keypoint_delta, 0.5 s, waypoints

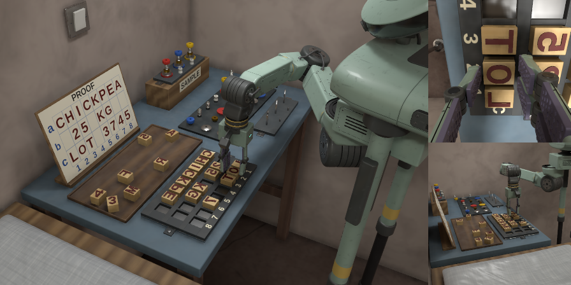R 72 802 1013, 0 100 0, -89 0 46, 41. Base. Camera 852, 1 58 82, 100 -2 0

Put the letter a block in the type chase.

R450476549487501475516501524
